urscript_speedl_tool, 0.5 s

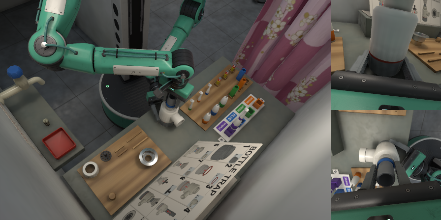R 110 749 472, -1 100 -1, -83 0 55, 40. L 107 875 475, 31 9 -95, -95 -1 -31, 71. Base. Camera 1696, 10 86 50, 99 -11 0

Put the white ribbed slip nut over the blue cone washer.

speedl(in_tool([0.002, -0.001, -0.025, -0.01, -0.01, 0.00]), a=5) # right
rq_move(130) # right
speedl(in_tool([0.000, 0.000, 0.000, 0.00, 0.00, 0.00]), a=5) # left
rq_move(105) # left
set_base([0.000, 0.000, 0.000])
